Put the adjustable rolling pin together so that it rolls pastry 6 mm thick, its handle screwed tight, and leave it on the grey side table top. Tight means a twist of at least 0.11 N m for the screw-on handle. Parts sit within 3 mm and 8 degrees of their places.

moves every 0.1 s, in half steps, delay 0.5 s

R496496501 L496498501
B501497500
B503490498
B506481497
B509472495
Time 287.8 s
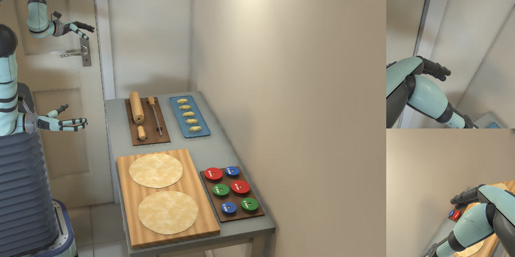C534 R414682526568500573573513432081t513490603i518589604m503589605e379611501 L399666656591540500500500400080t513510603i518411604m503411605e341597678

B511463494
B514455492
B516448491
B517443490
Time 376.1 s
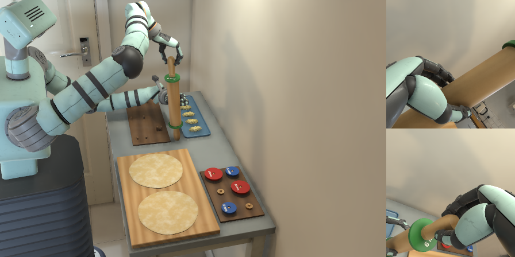C534 R487661585507600506598494481019t513522604i519553605m503555605e458628512 L490704589489474404401507509039t514487605i518436605m503436606e400725618

hold
Rt503517495i500489496m500494498
Rt501506499i500496499m500498499
Rt499500500i501500500m500501500
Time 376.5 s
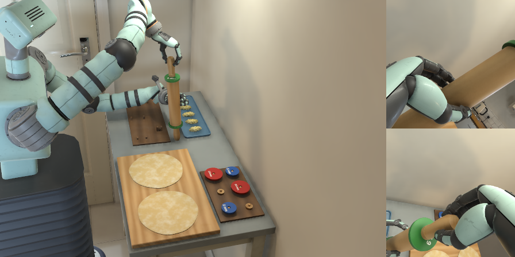C534 R487661585507600506593496464019t513522604i519553605m503555605e454626516 L490704589489474404401507509039t514487605i518436605m503436606e400725618

Rt499499500i500501500m500502500
Rt499498500i500502500m500502500
Rt500498500i499502500m500502500
Rt500495500i499507500m500505500
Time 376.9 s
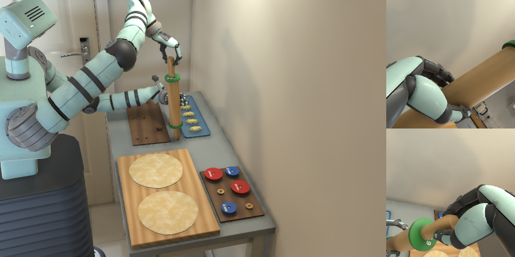C534 R487661585507600506593496464020t514522604i518554605m503554605e454626516 L490704589489474404401507509039t514487605i518436605m503436606e400725618

Rt500494500i500508500m500507500
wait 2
Rt500499500m501502500
hold
R500498498500496498500
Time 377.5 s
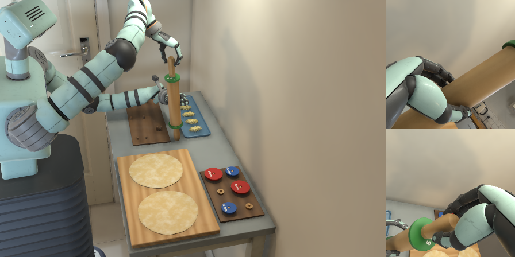C534 R487661585507600506593496464030t513517605i517560606m503560605e454626516 L490704589490474404401507509039t514487605i518436605m503436606e400725618

R500498498498470499500
R497498497495442497500
R499498494495420495500
R499498496495406495500e566568434
R499498496495402495500
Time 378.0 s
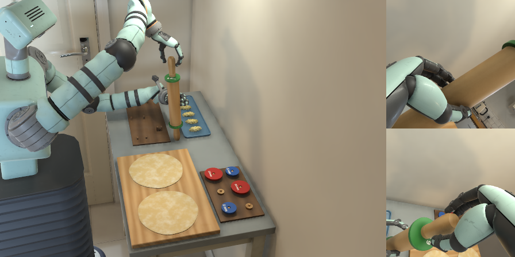C534 R487661585507600506593496464039t513514605i518565606m504565605e454626516 L490704589490474404401507509039t514487605i518436605m503436606e400725618

R499498496495400495500
R497498497493400496500
R498498499493400496500
R498500499493400496500
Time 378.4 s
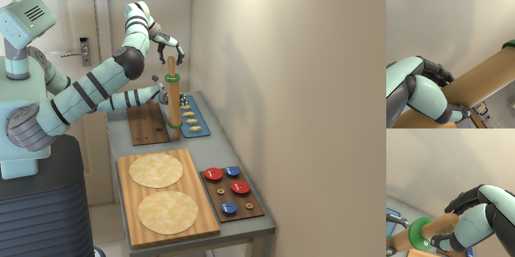C534 R486661585507600505600492503039t513514605i518565606m504565605e462630508 L490704589490474404401507509039t514487605i518436605m503436606e400725618

R499500496495400495500
R499498496495400495500
R500498498493400496500
R498500499492400494500
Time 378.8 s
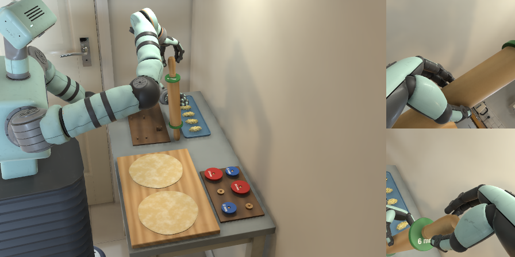C534 R486661585507600505570491570039t513514605i518565606m504565605e472646496 L490704589490474404401507509039t514487605i518436605m503436606e400725618

R498498499494402493500
R498498499495412495500
R498498499495430495500
R497498497495460495500
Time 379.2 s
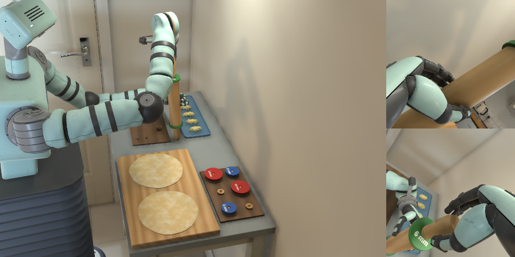C534 R486660584507600506502494600039t513514605i518565606m504565605e474655497 L490704589490474404401507509039t514487605i518436605m503436606e400725618

R497498497497486497500
hold
R499496494
hold
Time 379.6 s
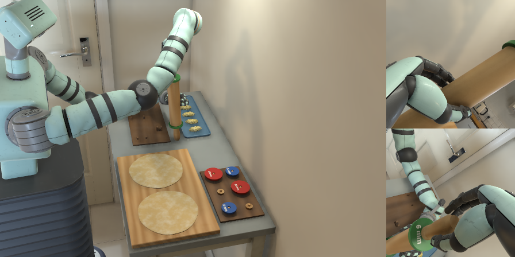C534 R486661584506600507435499576039t513514605i518565606m504565605e468651511 L490704589490474404401507509039t514487605i518436605m503436606e400725618

hold
hold
Rt500504500i500496500m500497500
Rt500506500i500493500m500495500
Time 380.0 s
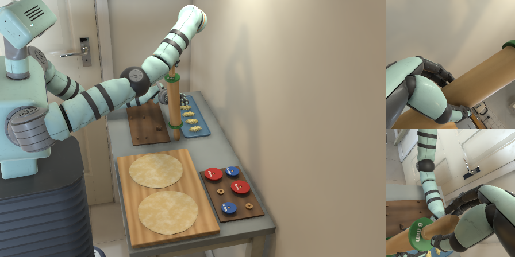C534 R486661584507600506422501563039t513514605i518565606m504565605e463646517 L490704589490474404401507509039t514487605i518436605m503436606e400725618

Rm500495500
Rt500505500i500493500m500495500
Rt500505500i500493500m500495500
Ri500493500m500495500
Rt499500500i500498499m500495500
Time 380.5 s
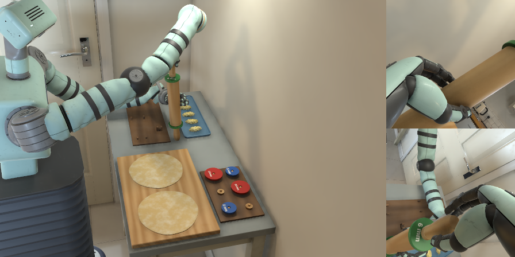C534 R486661584507600506423502563038t513514605i518564606m504564605e463646517 L490704589490474404401507509039t514487605i518436605m503436606e400725618

Rt500501500i500497499m500499500
Rt500510498i499492498m500498499
Rt501519495i499487496m500496498
hold
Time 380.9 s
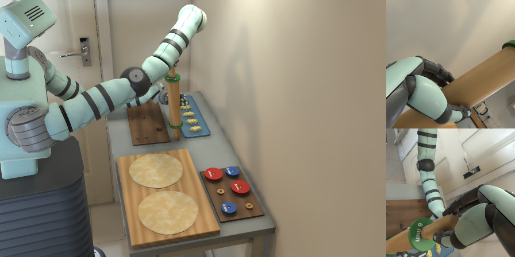C534 R486661584507600506423502563024t513520605i518556606m504558605e463646517 L490704589490474404401507509039t514487605i518436605m503436606e400725618

Rt502518495i499488496m500495498
R497498497500504500500i499487496
R497498497502526501500t502518495
R498498499505552503500t502519494
R499498496505570505500t503520494i499486495m500494498
R499498496507582504500t503522493i499485495m500493498e534536438
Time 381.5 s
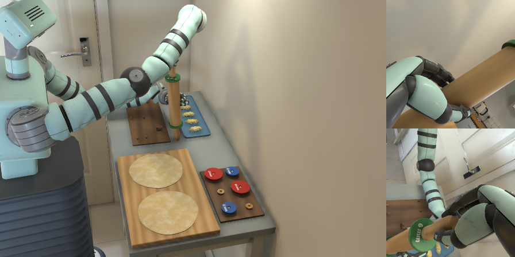C534 R486661584507600506423502563020t513521605i518553606m504555605e463646517 L490704589490474404401507509039t514487605i518436605m503436606e400725617

R498498499507592504500t503523492i499484494m500493497
R498498500508598506500
R498498500510598506500
R498498500510598506500e502474477
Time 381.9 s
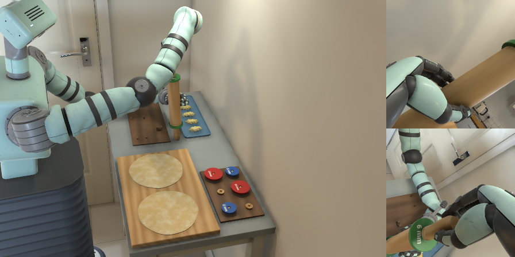C534 R486661584508600505442500582020t512522605i518552606m504555605e468651510 L490704589490474404401507509039t514487605i518436605m503436606e400725618

R498498500508598506500
R500498502508598506500
R500498502508598506500
R500498500508598506500
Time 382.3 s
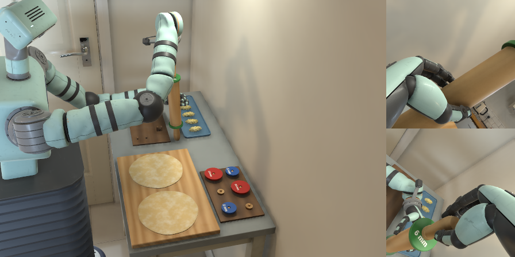C534 R486661584507600505509494599019t512522605i517552606m503555605e474655497 L490704588490474404401507509038t515487605i518436605m503436606e400725618

R500498500507592504500
R500498500505586505500
R500498500505576505500
R498498499505568503500
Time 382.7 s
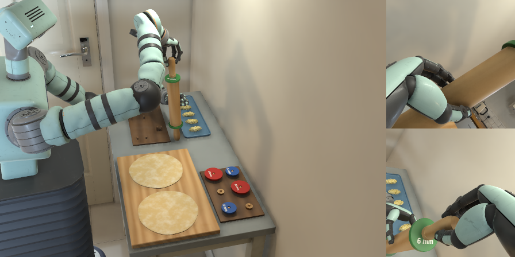C534 R486661585507600506574491567019t512522605i517552606m503555605e473645495 L490704588489474404401507509038t514487605i518436605m503436606e400726618

R498498499503558503500
R500496498502548501500
R500496498502528500500
hold
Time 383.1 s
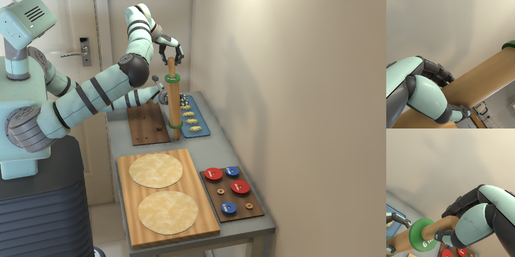C534 R487661585507600506600493505019t512522605i517552606m503555605e464632505 L490704588489474404401507509038t514487605i518436605m503436606e400726618

hold
R497498495500500500500
R497498497
Rt503517495i500488496m501495498
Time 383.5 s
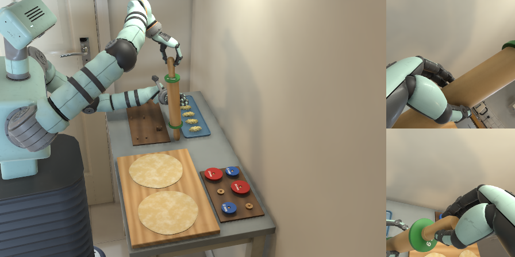C534 R487661585507600506594495465019t512522605i517552606m503555605e455626515 L490704589489474404401507509038t515487605i518436605m503436606e400726618

Rt501506499i500496499m500498500
Rt500499500i500501500m500501500
Rt500499500i499501500
Rt500498500i499502500m500502500
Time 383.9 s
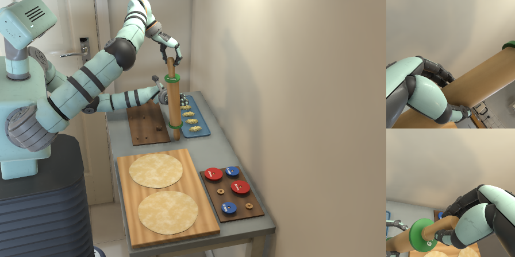C534 R487661585508600506593495464019t512522604i517552606m503555605e454625516 L490704588489474404401507509038t514487605i518436605m503436606e400726618

Rt500498500i499502500m500502500
Rt500495500i500506500m500506500
Rt500493500i500512499m500508500
Rt500495500i501510499m500505500
Ri500504499
Rt501500500
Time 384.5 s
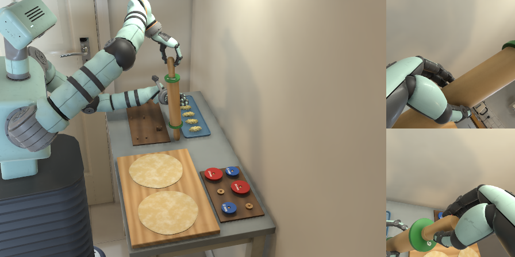C534 R487661585508600506593495464025t512520605i517555606m503557605e454625516 L490704589489474404401507509038t514487605i518436605m503436606e400726618

Ri500499500
R499496496500496500500
R499498496498470499500e529516476
R498498499495442497500
